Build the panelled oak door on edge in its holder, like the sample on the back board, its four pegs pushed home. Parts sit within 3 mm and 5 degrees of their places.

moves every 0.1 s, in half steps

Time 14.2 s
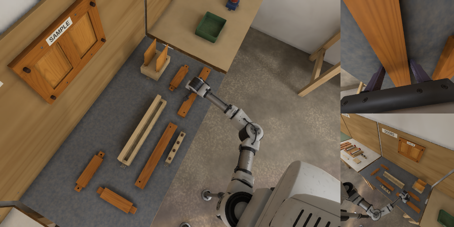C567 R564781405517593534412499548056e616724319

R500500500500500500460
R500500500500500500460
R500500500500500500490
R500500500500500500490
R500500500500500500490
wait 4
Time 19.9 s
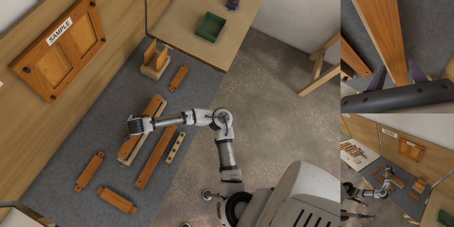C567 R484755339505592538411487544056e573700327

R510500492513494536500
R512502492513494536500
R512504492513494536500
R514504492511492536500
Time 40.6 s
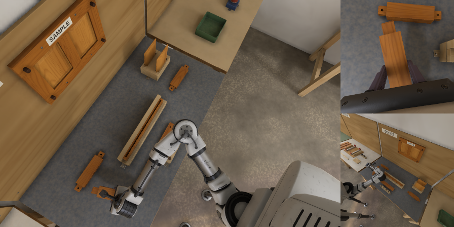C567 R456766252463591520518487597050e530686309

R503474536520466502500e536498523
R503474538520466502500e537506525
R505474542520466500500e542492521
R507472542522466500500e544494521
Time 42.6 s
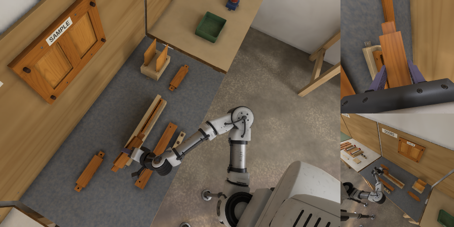C567 R471740299433566534436426520050e586683323

R523480547528474497500e564502493
R523478547532476497500e560482485
R525480545532476497500e558488483
R525482545532478497500e560510489
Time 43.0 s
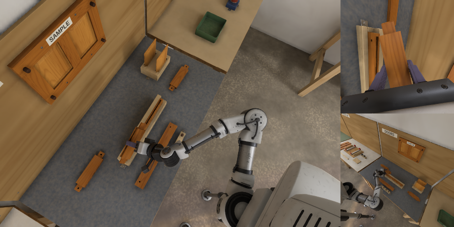C567 R476736309429561535433426492050e599683321

R525482545532478499500e560512487
R525482545532478499500e556494479
R527482543532478497500e555486475
R527484541534480495500e548498479
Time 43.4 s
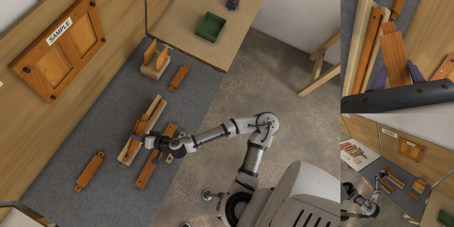C567 R481733318424553537435432465050e611682317

R527486541534480495500e550516483
R525488541534482497500
R525486539534482497500
R525490537534482497500
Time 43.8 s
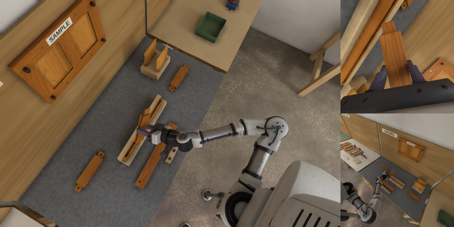C567 R486730326420546539440446441050e620684313

R525492535534482495500
R525494533536484495500
R521498530536484495500
R517502526536484495500
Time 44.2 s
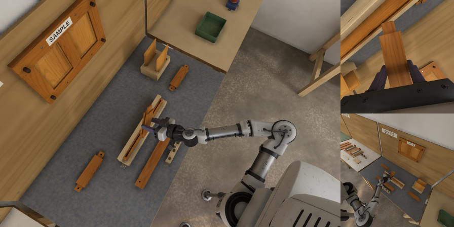C567 R491729333417539540447466423050e627683309

R514504522534486495500
R512508516532488497500
R508508512526490497500
R506506510520494498500
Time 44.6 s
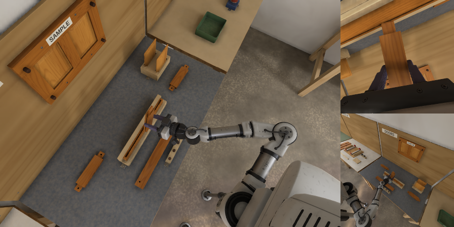C567 R493731336415533541453485413050e630687308

R502502504510496498500
hold
hold
hold
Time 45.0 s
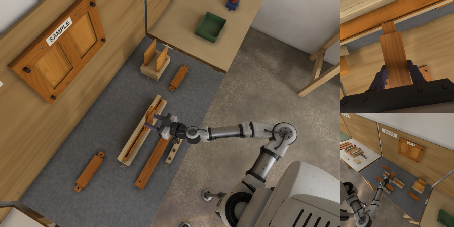C567 R493731336415532541454488412050e631688308

R486504508
R474508515502500502500
R474514517
R482516514
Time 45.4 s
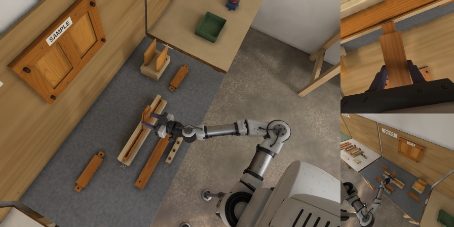C567 R489733339414531541454488412050e627691312

R492516510
R498514504
R500510502502500498500
R500506498506500496500
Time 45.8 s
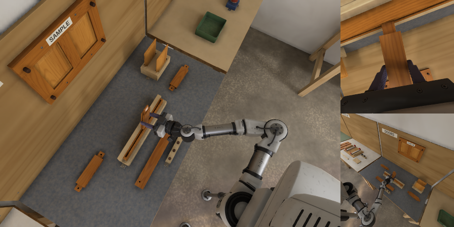C567 R488736340414531541454490412050e626694313

R496504494510500494500
R496502490510500494500
R494500490510500494500
R494500490510500496500
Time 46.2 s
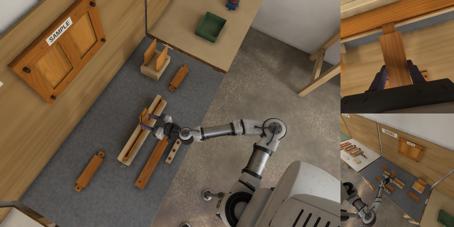C567 R487736338416532544453498412050e624692314

R496502492506500496500
hold
R500500500500500500500
hold
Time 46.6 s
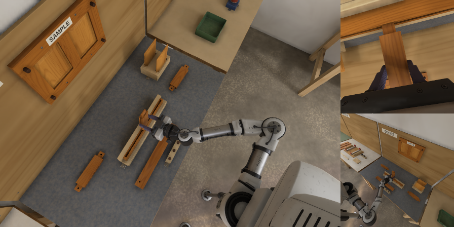C567 R487736337416532544453500412050e623692314

hold
R500508500
R500516498
R500520498
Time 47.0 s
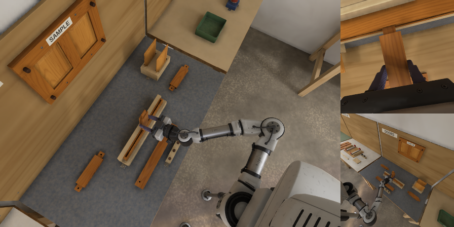C567 R487739337416532545453500412050e623693315

R500520498
R498518498
R498516500500500500518
R500510500
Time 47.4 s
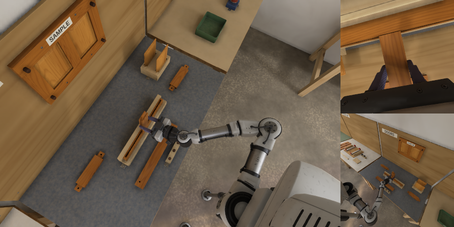C567 R487742337416532545453501412050e623697316

R500504500
hold
hold
hold
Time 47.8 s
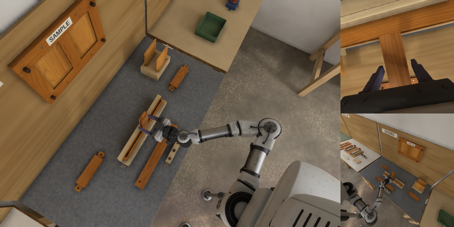C567 R487743337416532545453500412068e623698316

hold
hold
hold
R516494490
R534484481498500500500
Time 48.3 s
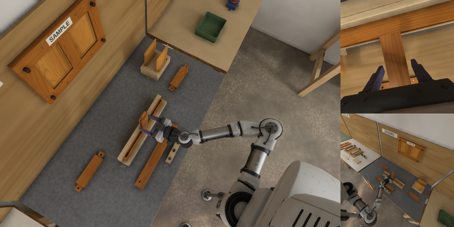C567 R489742336416532545453500412068e624698315

R547468471488500500500
R545460467480502500500e543440457
R529472475484502500500e533474471
Re524522491
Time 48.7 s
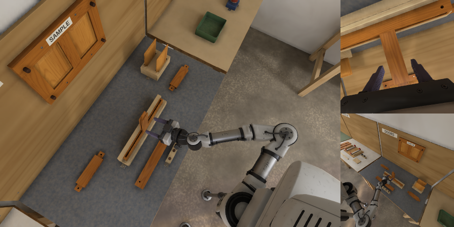C567 R496736331417536542452492413068e632689308

R500500500e516556502
Re514566504
Re514570502
Re506572502
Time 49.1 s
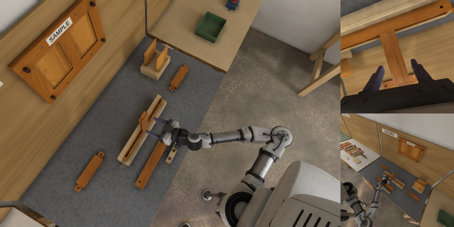C567 R496736331417536542452491413068e635701308

Re508576500
Re504576498
R500500500e502580496
Re494578496
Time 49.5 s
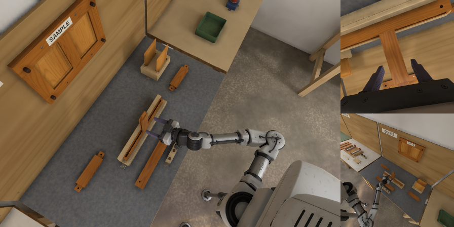C567 R496736331417537542452491412068e636717308

Re490584494
Re486584492
R498498500e482586490
Re478592486
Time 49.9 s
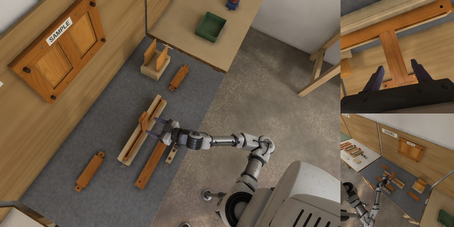C567 R496735331417537542452491412068e633734306

Re472590483
R500498498498500500506e470582483
R506480486486502498500e476534501
R515460472472504497500
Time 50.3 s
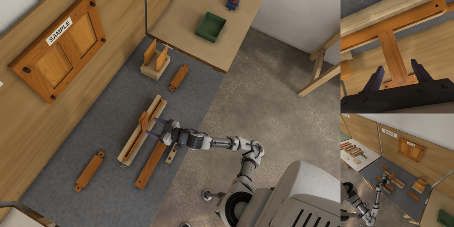C567 R497733329417540540452486414074e628749304

R515446460464506497500
R507444456462506495500
R497446454462508493500
R489450454462508493500
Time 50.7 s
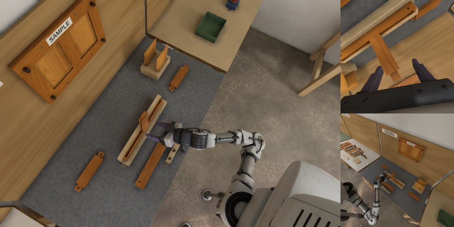C567 R498722320421553531447466423074e624737312

R479456452464510493500
R471462451464510493500
R461472451464512493500
R455480453464512491500
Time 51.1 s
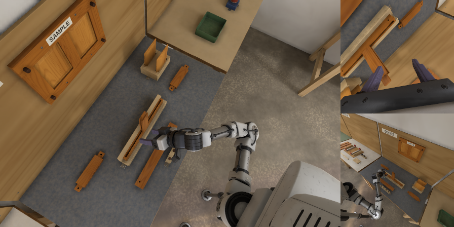C567 R492715309426564522439450438074e611724321

R447490453466512489500e419446532
R441498457466514489500e417450526
R435510459466514489500e414464520
R433518460466516489500
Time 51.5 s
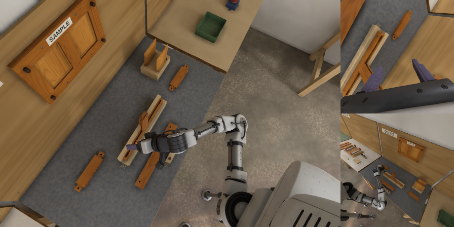C567 R479715300433574512430443458074e594714327

R431524464468516487500
R429532468468516487500
R429538470468516487500
R429546472468518485500e418500496
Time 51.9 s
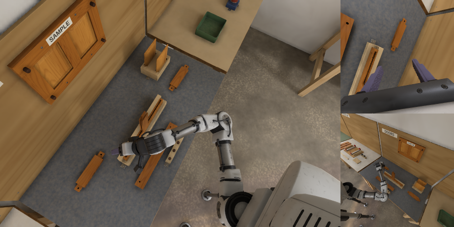C567 R465722293442581501420443480074e575713328

R429550476470518483500
R428552478472520483500
R430556480472520483500
R432562482472520481500
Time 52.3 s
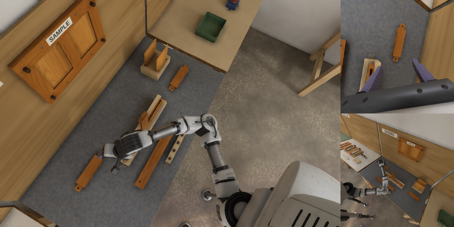C567 R450733289453588491412453503074e558714325

R432564486474520481500
R434566489476520481500e431522474
R438568489476520479500e435516473
R440572491476522479500
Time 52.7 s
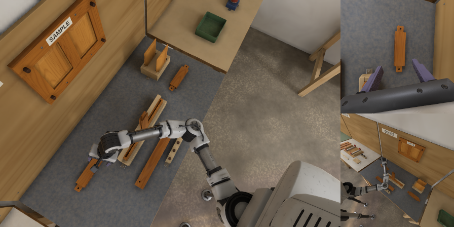C567 R437747286464592481408469523074e544719320

R444574493478522478500
R448570495478522478500
R454568495480522478500
R460564495482520480500
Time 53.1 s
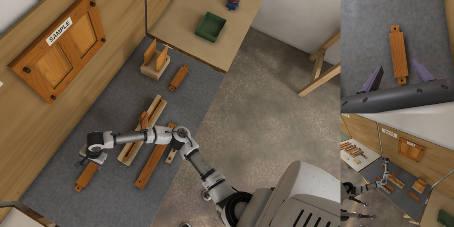C567 R426762285476593472409489541074e530724312

R470552497486516484500
R480536500490512488500
R490518500494506492500
R496506500
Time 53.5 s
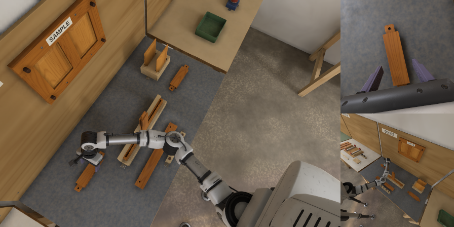C567 R423769284482593467412500548074e523726306

R498500500
hold
R500502498
R498514492500500502500e502502502
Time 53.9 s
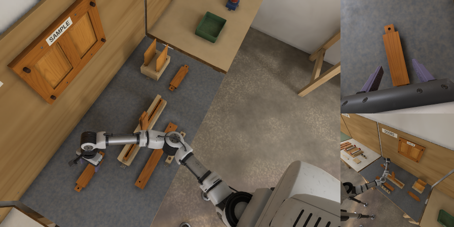C567 R422769284482593467412500548074e523726306

R496528486
R494536482498500502500
R494540480
R492538484
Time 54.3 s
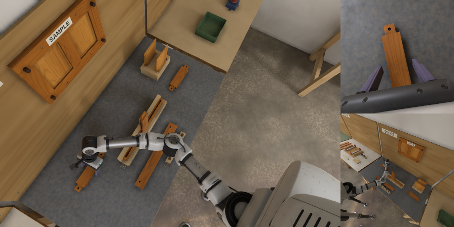C567 R421776280481592466412499548074e523729305

R492532486
R496520494
hold
R500500500
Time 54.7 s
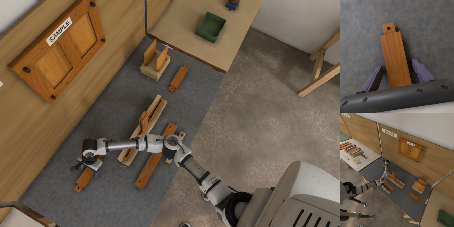C567 R421780279481592466412499548074e522732304

R500498500500500500460
R500500500500500500460
R500500500500500500460
hold
R500500500500500500460
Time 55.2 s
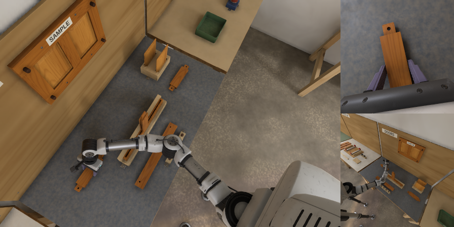C567 R421780279481592466412499548050e522732304

R500500500500500500490
R500500500500500500490
R500500500500500500490
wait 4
Re498486504
Re500458512
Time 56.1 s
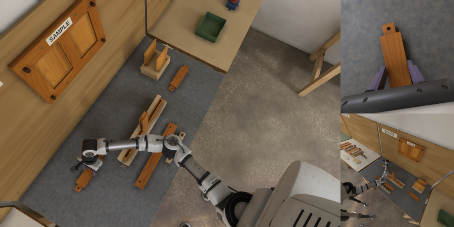C567 R420780279481592466412499548050e522731304

R500500500e500440514
Re496438510
Re496436506
R502502500e492432502
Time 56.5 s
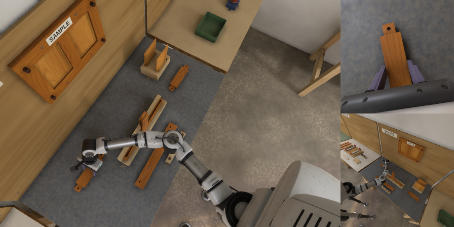C567 R420780279481592466412499548050e522719306

hold
Re488438490
R502502502500500498500
Re480406478
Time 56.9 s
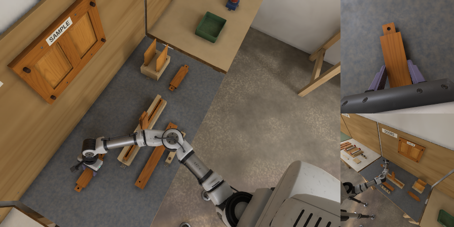C567 R420780279481592466412499548050e521713306

Re473384467
R502488506
R502466506502500500500
R516440504506494506500
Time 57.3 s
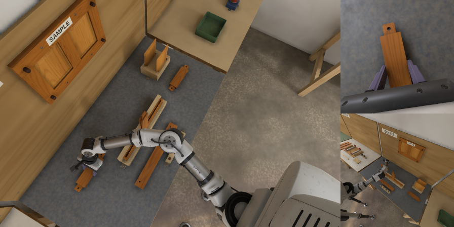C567 R421777279481592466412499547050e519697302

R534420505512488514500e553428525
R554412505516482520500e579426540
R566414511518480522500e597448550
R570416518517478524500e607472554
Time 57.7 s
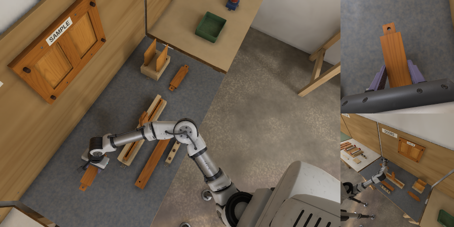C567 R431760281472592473409483537050e534684310

R570416522519478524500e607494552
R569416524522480522500e605506546
R569416530522480520500e603502536
R569420534522480520500e601502528
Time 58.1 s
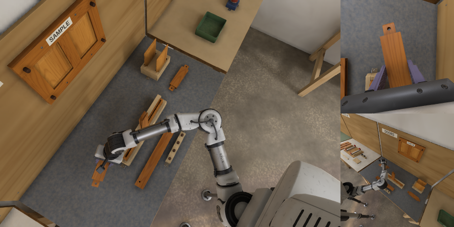C567 R445743286460590482409463519050e556683320

R571420538524480519500e602500520
R571424540524482519500e602490510
R573426544524482519500e604484502
R573430548526482519500e606486496
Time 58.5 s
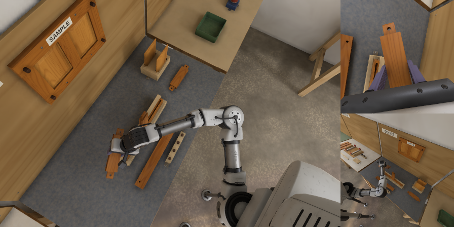C567 R460727294449586491414449500050e577681322

R575432550528480517500e606494492
R575438556528482517500e604504488
R577444560530482517500e604514484
R577452566532482515500e602524482
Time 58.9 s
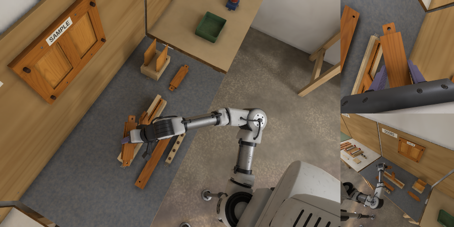C567 R476714306439580501422441477050e600681320

R574460570532482515500e596534480
R572474574532484515500e593544478
R570486576534484513500e589552476
R566498579534486513500e577560476
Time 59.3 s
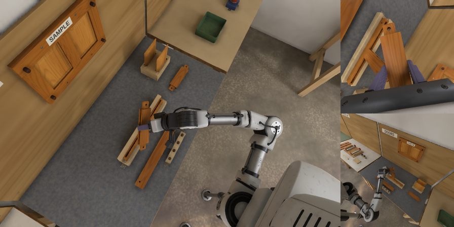C567 R491708321431571511433442454050e619690316

R560508581536486513500e567568475
R554520583536486511500e561572475
R550530585536488509500e551572475
R544538587536490509500e541576477
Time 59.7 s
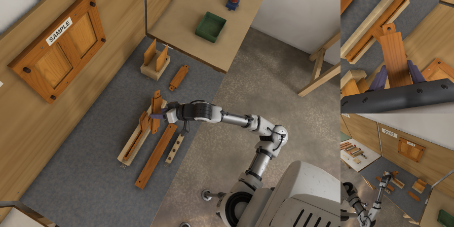C567 R503712338424561521443451435050e632704311

R538544589538490509500e533576477
R532550591540490509500e522576478
R528554591540492507500e520564478
R524554591538492507500e510556484
